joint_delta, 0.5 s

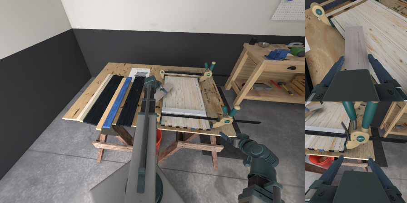R joints -18 2 22 29 -47 -39, 585 89 91, 54 54 -64, 71 -70 0, 80. L joints 50 84 90 26 -58 -44, 568 652 63, 63 17 -76, 25 -97 -1, 77. Torso joints 605. Camera 12 66 710, 44 57 -69, 79 -61 0

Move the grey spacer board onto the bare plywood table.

L515488488359568733487
